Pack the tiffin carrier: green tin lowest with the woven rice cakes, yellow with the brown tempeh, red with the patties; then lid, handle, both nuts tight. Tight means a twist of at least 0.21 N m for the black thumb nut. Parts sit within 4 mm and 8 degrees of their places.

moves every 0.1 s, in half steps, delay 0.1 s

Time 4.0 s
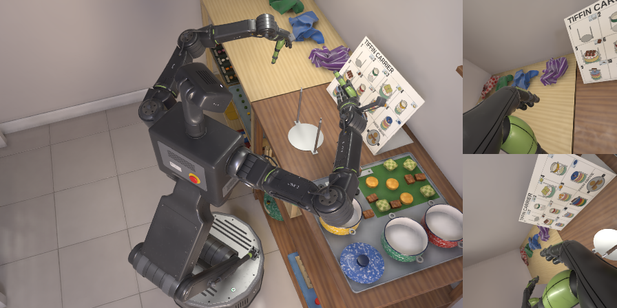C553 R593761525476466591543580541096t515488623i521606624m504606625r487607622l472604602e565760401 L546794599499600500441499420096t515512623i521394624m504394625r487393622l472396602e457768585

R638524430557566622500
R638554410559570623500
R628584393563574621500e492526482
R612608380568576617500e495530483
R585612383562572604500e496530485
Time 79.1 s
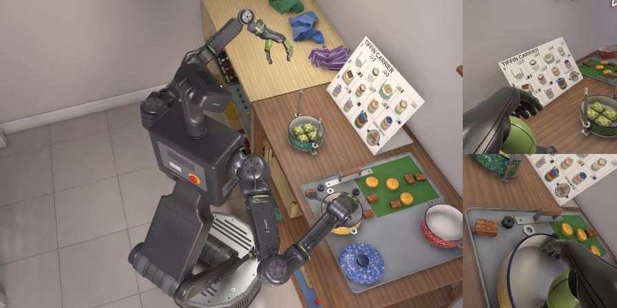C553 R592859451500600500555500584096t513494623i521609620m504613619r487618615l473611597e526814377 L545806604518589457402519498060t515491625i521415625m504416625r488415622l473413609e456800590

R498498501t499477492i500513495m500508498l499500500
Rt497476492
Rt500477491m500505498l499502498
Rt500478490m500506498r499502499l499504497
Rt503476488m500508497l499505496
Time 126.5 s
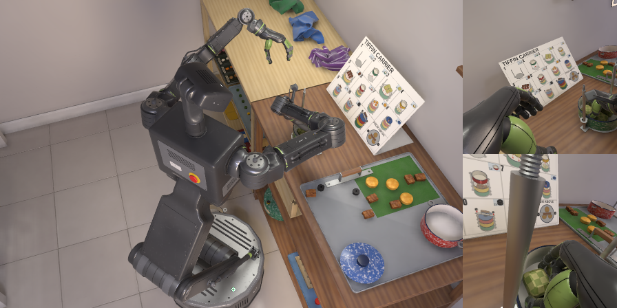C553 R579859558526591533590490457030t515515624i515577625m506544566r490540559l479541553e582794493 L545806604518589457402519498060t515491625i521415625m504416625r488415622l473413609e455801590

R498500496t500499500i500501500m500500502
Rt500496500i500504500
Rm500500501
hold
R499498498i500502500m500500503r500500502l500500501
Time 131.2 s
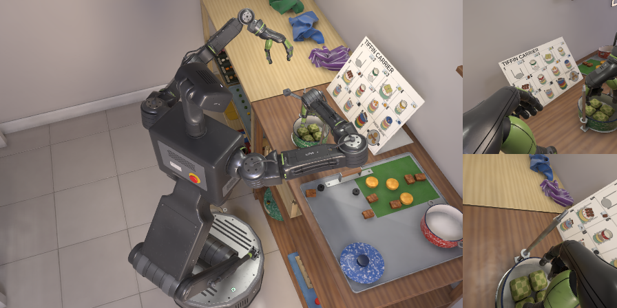C553 R569839553489599495540509591043t515507624i515586625m506543574r491540565l478539559e591777460 L545806604518589457402519498060t515491625i521415625m504416625r488415622l473413609e455801590

R501500497501512497500t500513500i500488500
R503500497500520496500i500488500
R506502493499528494500t500510500i500494500
R508502492499534494500t500502500i500496500m500500499e496490517
R509502492499536494500i500497500m499500500e495490519
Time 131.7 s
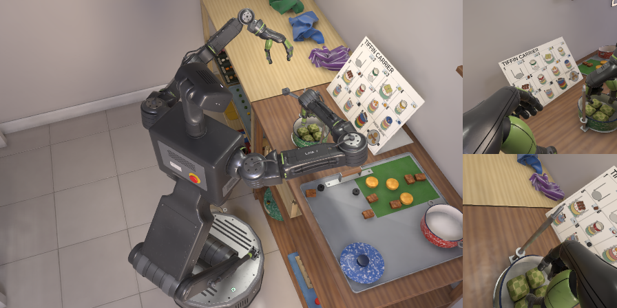C553 R570840552491600497553508585025t515519624i515575626m506543574r491540565l478539559e591777462 L545806604518589457402519498060t515491625i521415625m504416625r488415622l473413609e455801590

R510502493499536494500i500498500m499500500e495494524
R508504494499536494500t501505499i501494499m500500499r499500499l501500499e496498526
R508504492499538494500t500503500i500499500m501500500r499500501l501500500e495498528
R508504492499536494500t500504500i500496500r499500500e493496529
R508502492499536492500t500498500i499501500m500500501r500500501
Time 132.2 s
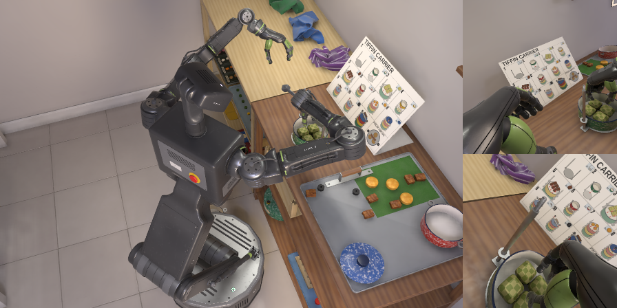C553 R573842551495600499579504562019t515522624i516570625m506543573r490540565l479539559e590775467 L545806604518589457402519498060t515491625i521415625m504416625r488415622l473413609e455801590

R508504494499536492500t500499500
R508514494499532494500t500499500
R507524495500524496500i500501500
R502530495499514498500
R498528496
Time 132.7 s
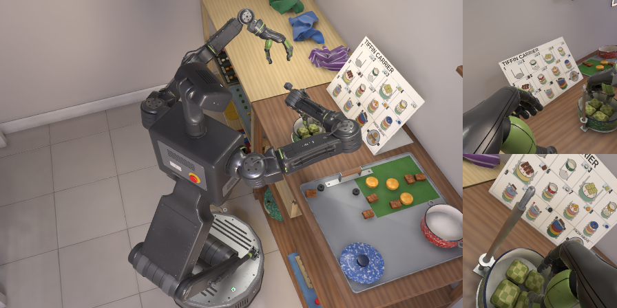C553 R576846549500600500594500534020t515522624i515571625m506543574r490540566l479539559e588777475 L545806604518589457402519498060t515491625i521415625m504416625r488415622l473413609e455801590

R497516499
hold
hold
hold
hold
R497506499501500497500
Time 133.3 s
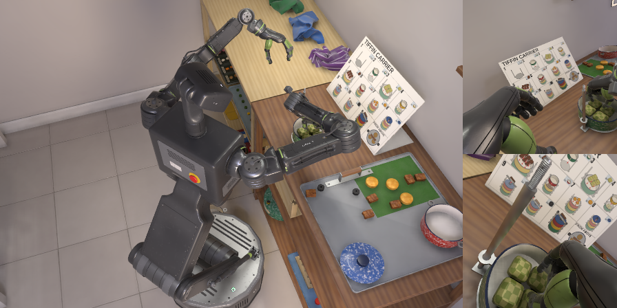C553 R576850549500600500594500534020t515522624i515571625m506543574r490540566l479539559e588778476 L545806604518589457402519498060t515491625i521415625m504416625r488415622l473413609e455801590

R496516500502500495500
R496520500502498495500
R497518499502500495500
R497516499501500497500e498504510
R497510499
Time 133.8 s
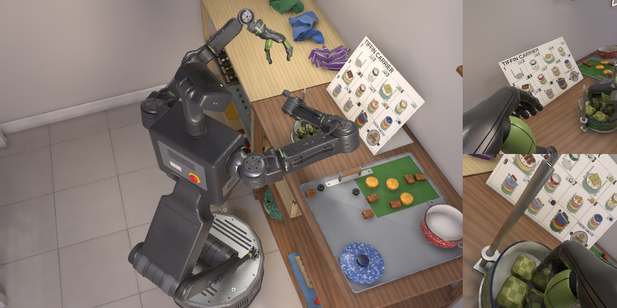C553 R576854549503600501594496534020t515522624i515571625m506543574r490540566l479539560e588781477 L545806604518589457402519498060t515491625i521415625m504416625r488415622l473413609e455801590

R498504501
R496500502
R497498503
R497498503
hold
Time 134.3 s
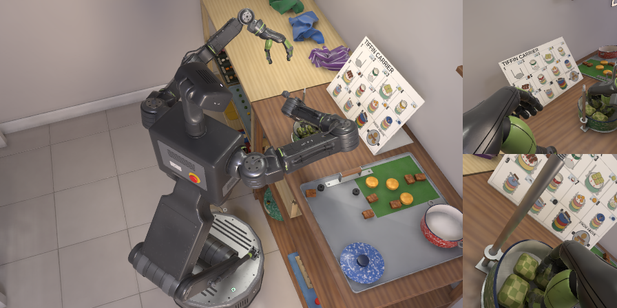C553 R575855550503600501594496534020t515522624i515571625m506543574r490540566l479539560e588781479 L545806604518589457402519498060t515491625i521415625m504416625r488415622l473413609e455801590

hold
hold
R497482499
R499462498
R504444498t500505499i500496499m500500499r500500499l500500499
R510440498498502505500t501507499i501493499m500500497r500500497l500500497
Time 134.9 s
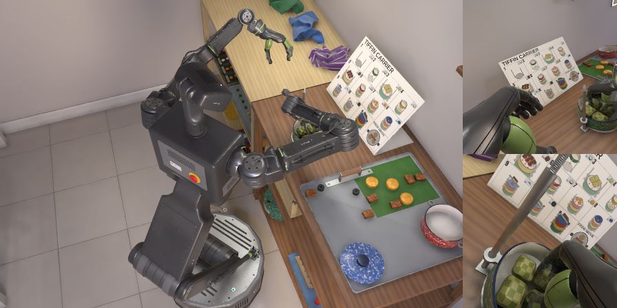C553 R575852550503600501594496534020t515522624i515571625m506543574r490540566l479539560e588779478 L545806604518589457402519498060t515491625i521415625m504416625r488415622l473413609e455801590

R539458499494506516500t500501500i500499500m500501500r501500500l500501500e504482474
R568482497489510524500t500497501i500503501m500500501r500500501l500500501e507494471
R584498497487510530500i499504501m500500502e507508480
R580508498488510529500e505516491
R554526499493508518500e503522503
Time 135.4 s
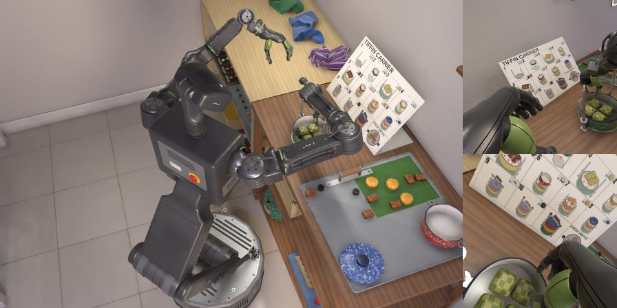C553 R588844550488599494595514528018t515523624i515570625m506543574r490540566l479539559e589776472 L545806604518589457402519498060t515491625i521415625m504416625r488415622l473413609e455801590

R526542500497504508500e502524510
R508544499
R502534499
R497518499
hold
